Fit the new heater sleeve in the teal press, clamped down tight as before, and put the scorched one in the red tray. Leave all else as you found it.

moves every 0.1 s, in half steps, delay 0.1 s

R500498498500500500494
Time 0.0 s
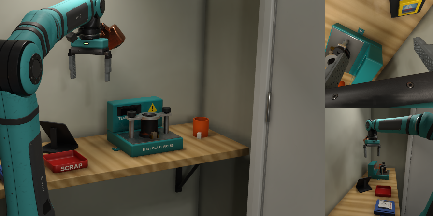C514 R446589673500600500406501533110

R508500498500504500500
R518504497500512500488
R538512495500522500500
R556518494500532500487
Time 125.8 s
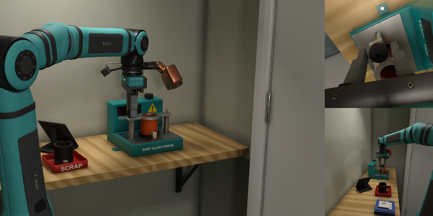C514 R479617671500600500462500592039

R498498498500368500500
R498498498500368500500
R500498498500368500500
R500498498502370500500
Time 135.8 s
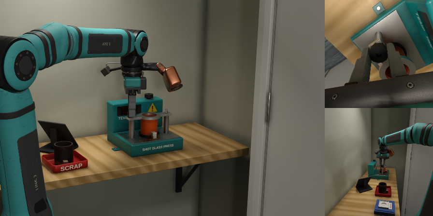C514 R479618671500600500497500600027

R500498498500632502500
R500498498500632502500
R498498498498632502500
R498498500498632502500
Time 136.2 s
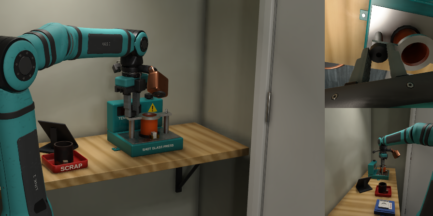C514 R479618671501600501569499572027

R498498500500632502500
R500498500500630502500
R500498500500624502500
R500498500500588502500
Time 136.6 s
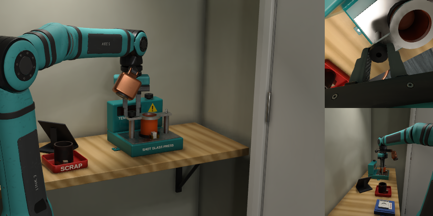C514 R479618671501600500600499503027

hold
hold
hold
R500498500502500502500
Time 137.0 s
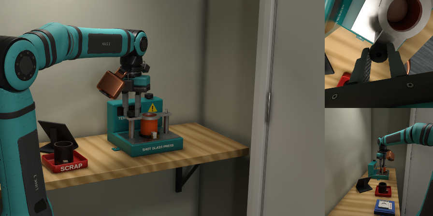C514 R479618671501600500596499474027

hold
hold
R500498498500500500500
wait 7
R500498498502460502512
R500498500502420502500
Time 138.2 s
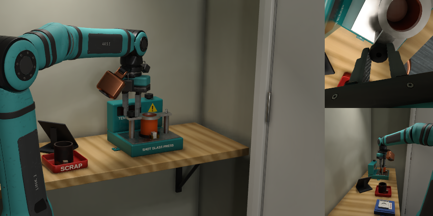C514 R479618671501600500597499474027

R500498500500386500500
R498498500500374498500
R498498498500370498500
R498498498500370500500
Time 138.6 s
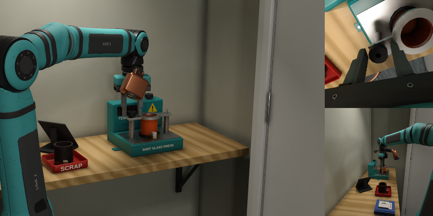C514 R479618671500600500593500537039

R498498498500370500500
R498498498502368500500
R498496498502368498500
R500496498502368498500
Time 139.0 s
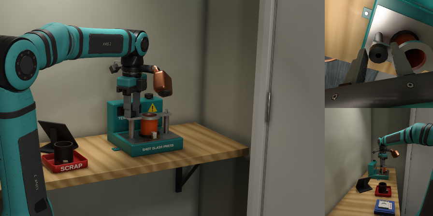C514 R479618671499600500539501592039

R500498498502370498500
R500498498500370500500
R498498498500370500500
R498498498502368500500
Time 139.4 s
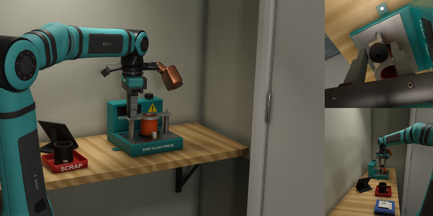C514 R479618671500600500463500593039

R498498498502368500500
R500498498502368500500
R500498498502370500500
R500498498502370500500
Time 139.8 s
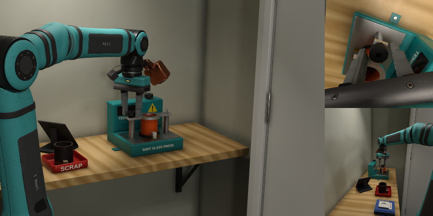C514 R479618671500600500408500539039

R500498498502370500500
R500498498502368500500
R500498498500368500500
R498498498500370500500
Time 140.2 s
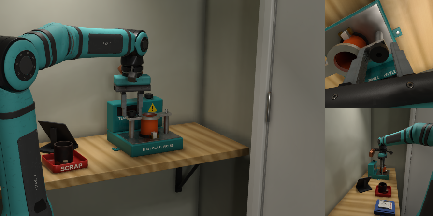C514 R479618671500600500407500463039

R498498498500370500500
R498498498500370500500
R500498498500368500500
R500498498500368500500
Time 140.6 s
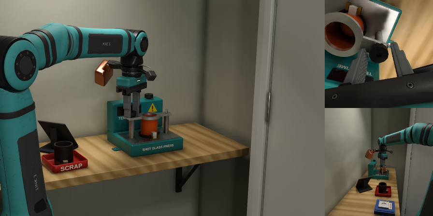C514 R479618671500600500460500408039

R500498500500368500500
R500498500500372500494
R498498500500404500500
R498498498500448500479
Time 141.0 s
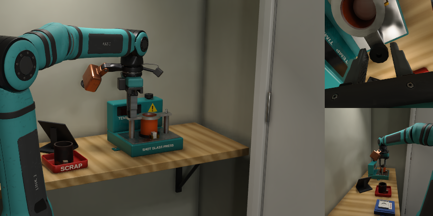C514 R479618671500600500535500407033

R498498498500516500500
R498498498500578500500
R498498498500620500500
R498498498500636500500
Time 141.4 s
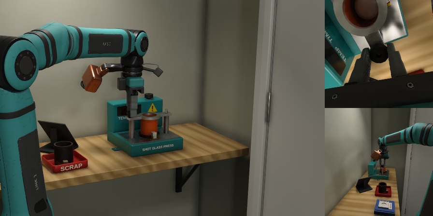C514 R479618671500600500524500403027

R498498498500638500500
R498498498500638502500
R498498498500640502500
R498498500500640502500
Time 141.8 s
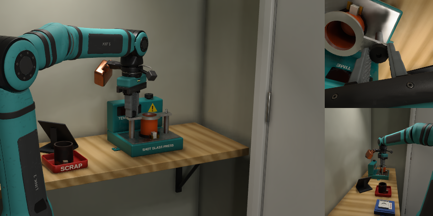C514 R479618671500600500445500417027

R498498500500640500500
R498498500500638500500
R500498500500638500500
R500498500500640500500
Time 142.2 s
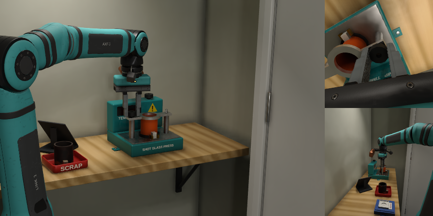C514 R479618671500600500401500485027

R500498500500640500500
R500498500500640500500
R500498500500640500500
R500498500500640500500
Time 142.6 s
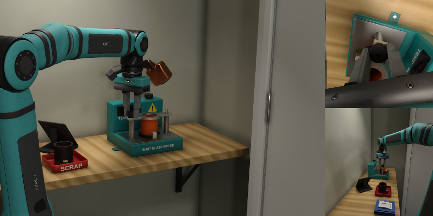C514 R479618671500600500422500563027

R500498500500638500500
R500498500500638500500
R500498498500638500500
R500498498500640500500
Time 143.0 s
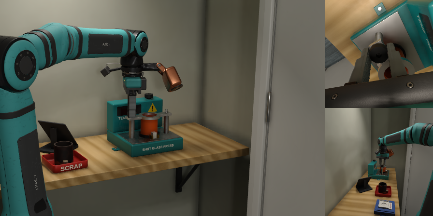C514 R479618671500600500494500600027

R500498498500640500500
R500498498500640500500
R500498498500640500500
R500498498500638500500
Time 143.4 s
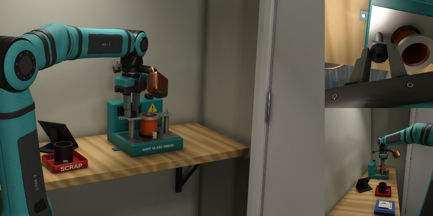C514 R479618671500600500570500572027

R500498498500614502500
R500498498500584500500
R500498498500560500500
R500498498500550502500
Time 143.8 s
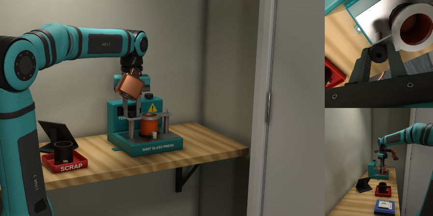C514 R479618671501600500599499515027

R500498498500546502500
R500498498500546502500
R500498498500534502500
hold
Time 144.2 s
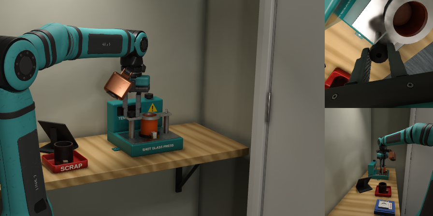C514 R479618671501600500599499487027

hold
hold
hold
R500498498500502500523
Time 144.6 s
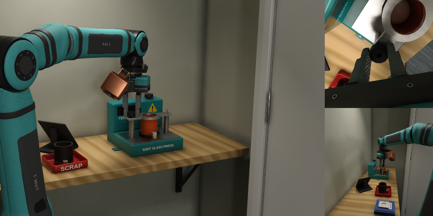C514 R479618671500600500598500483027

hold
hold
hold
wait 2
R498496498500460500500
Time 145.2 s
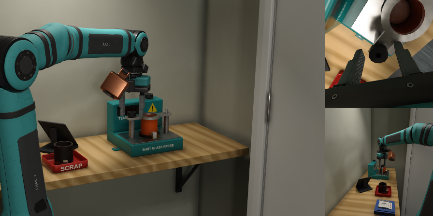C514 R479618671500600500598500482050

R498494498500418500500
R498494498500388500500
R498494498502380500500
R500494498502378500500
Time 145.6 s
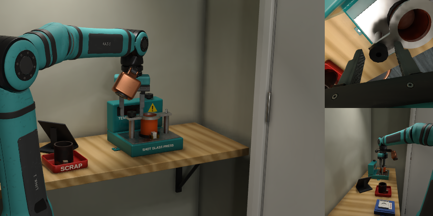C514 R479618671500600500598500519050

R500494498502378498500
R500494498500378498500
R498492498500384498500
R498484500500412498500
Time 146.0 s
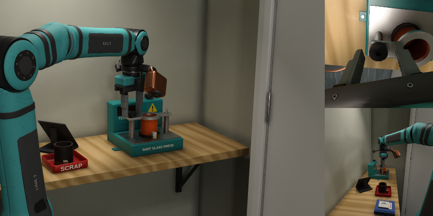C514 R479617671500600500561500579050

R500474502500444500500
R504464510500462500500
R507460522500466500500
R513462540502460500500
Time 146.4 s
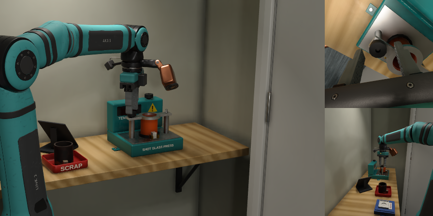C514 R479614671500600500522500598050

R518470555502458500500
R524478567502456500500
R525484573500456500500
R525484573500454500500
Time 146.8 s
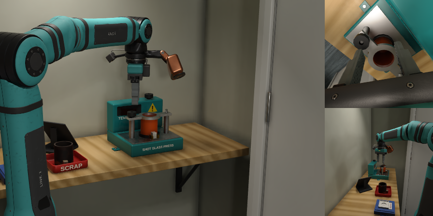C514 R482608680500600500498500600050

R525484573500454500500
R525484573502454500500
R523484573502456500500
R523486571502458500500
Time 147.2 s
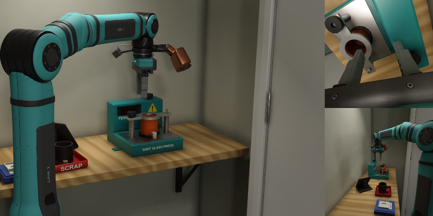C514 R487606693500600500470500596050

R522486565502460498500
R518488551500468498500
R513490536500478500500
R505494518500488500500
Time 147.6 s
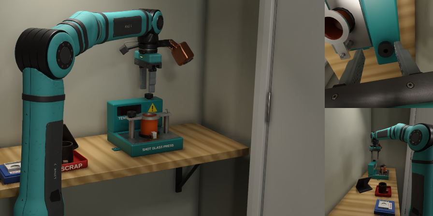C514 R491604704500600500448500586050

hold
hold
hold
hold
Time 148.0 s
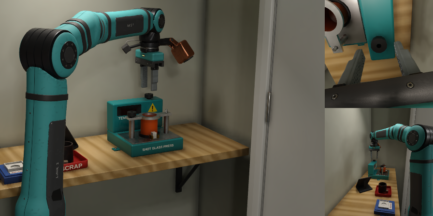C514 R492603707500600500444500583050

R500514500
R500530500502500500494
R500542498
R500540498
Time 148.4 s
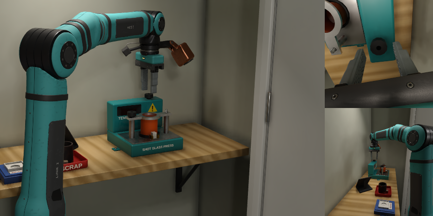C514 R492607707500600500444500583044

R498526498500500500500
hold
R498502498
R498498498500500500473
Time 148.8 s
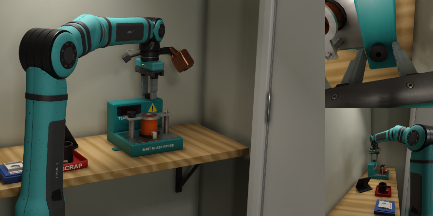C514 R492611707500600500444500583044

hold
hold
R500498498
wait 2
R498490498500494500500
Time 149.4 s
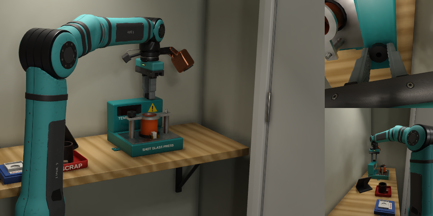C514 R492611707500600500444500583027

R498482496500486500500
R502474492500476500500
R508474486500468500500
R517480477500462500500
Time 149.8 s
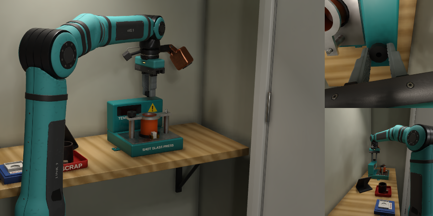C514 R492609706500600500436500577027

R521490467500458500500
R525498459500456500500
R530502457500456498500
R532504455500458498500
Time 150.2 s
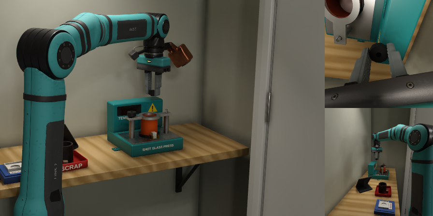C514 R496607701500600500419500559027

R532506455500458498500
R532506453500456500500
R530506455500456500500
R530508455500456500500
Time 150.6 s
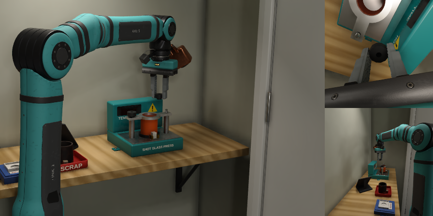C514 R502609694500600500407500536027

R527510459500458500500
R523514467500460500500
R515518475500462500500
R509520484500470500500
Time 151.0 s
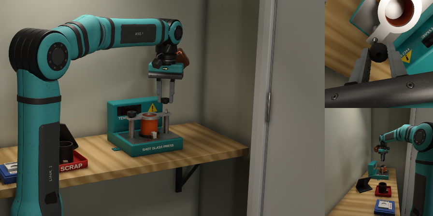C514 R507611687500600500401500512027

R504516490500478500500
R500510496
hold
R498500500502498500500
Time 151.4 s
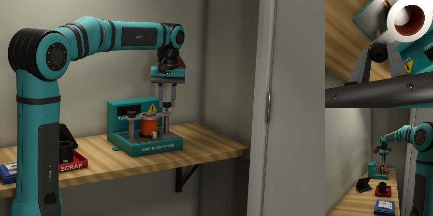C514 R507614686500600500400500499027

hold
hold
hold
R498500498
R498504498
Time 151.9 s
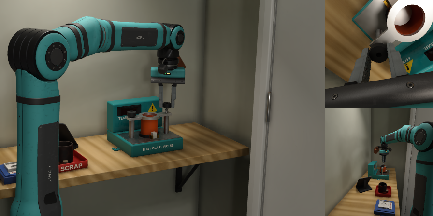C514 R507614686500600500400500499027

R498506498
R498508498
R498508498
R498510498
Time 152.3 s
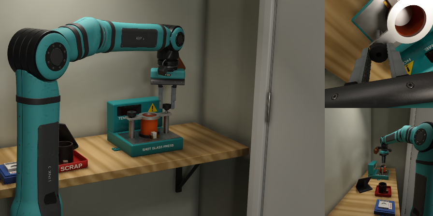C514 R507615686500600500400500499027

hold
R500504498
R500500500
hold
hold
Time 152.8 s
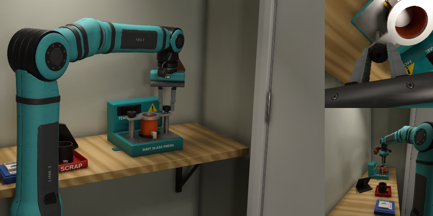C514 R507617686499600500400499499027

R500500500500544498500
R500500500500588500500
R500500500500622500500
R500500498500630500500
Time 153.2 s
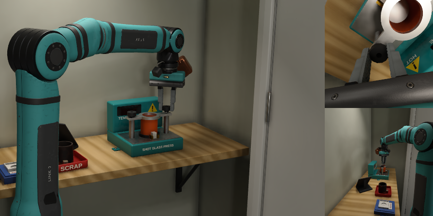C514 R507617686500600500404500528027

R500500498500632500500
R500500498498632500500
R500500498498634502500
R500500498500634502500
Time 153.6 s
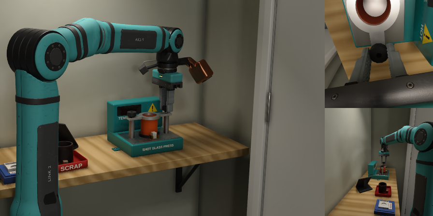C514 R507617686500600500452500588027

R500500498500634502500
R500500498500632500500
R500500498500632502500
R500500498500632502500
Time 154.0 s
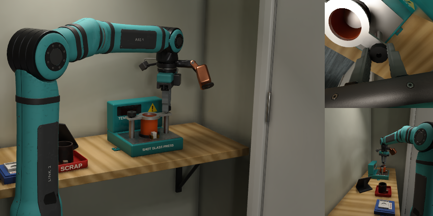C514 R507617686501600500528500596027

R500500498500634502500
R500500496500634502500
R500500496500634502500
R500500496500632502500
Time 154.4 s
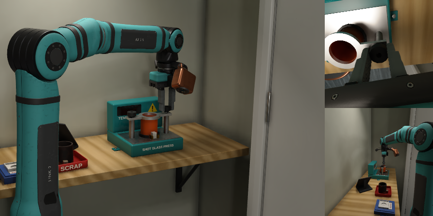C514 R507617686500600500588500547027

R500500496500632502500
R498500496500626502500
R498500496500590502500
hold
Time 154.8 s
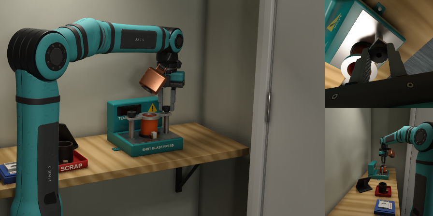C514 R507617686501600500596499473027

hold
hold
hold
R498498498500500500500
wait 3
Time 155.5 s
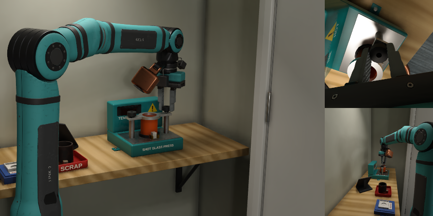C514 R507617686501600500592500462027

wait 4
R498498498500494500512
R498498498500458500500
R498500498500416500500
R498500498500384500500
R498500498500372500500
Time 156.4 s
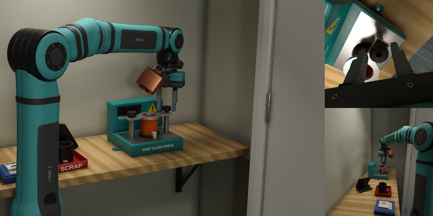C514 R507617686500600500598500481039

R498498498500368500500
R498496498500368498500
R498496498500368498500
R498496498500368498500
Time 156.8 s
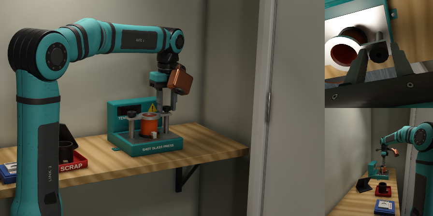C514 R507617686499600500583500555039

R498498498502368498500
R500498498502370498500
R500498498502370498500
R498498498500370498500
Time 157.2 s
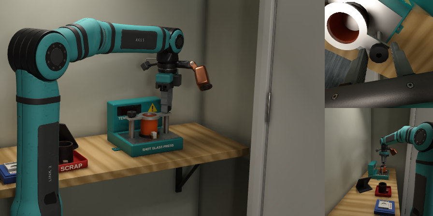C514 R507617686500600500520500598039

R498498500500368500500
R498498500500368500500
R498496498502368500500
R498496498502370500500
